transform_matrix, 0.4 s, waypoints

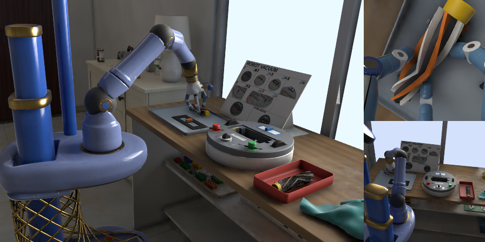R 551 356 792, 29 8 -95, -93 -23 -30, 53, tips 0 -23 150, 33 22 147, -34 23 147. Base. Camera 30 -1174 1271, 26 91 -32, 96 -26 3
matrix: 0.242 -0.926 0.288 0.551 -0.970 -0.230 0.077 0.356 -0.006 -0.299 -0.954 0.792; gripper: 0.053; thumb: 0.000 -0.023 0.150; index: 0.033 0.022 0.147; middle: -0.034 0.023 0.147
base: 0.000 0.000 0.000

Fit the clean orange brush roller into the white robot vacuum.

matrix: 0.242 -0.927 0.285 0.550 -0.970 -0.230 0.076 0.355 -0.005 -0.295 -0.955 0.795; gripper: 0.038; thumb: 0.000 -0.010 0.146; index: 0.033 0.018 0.147; middle: -0.034 0.017 0.147
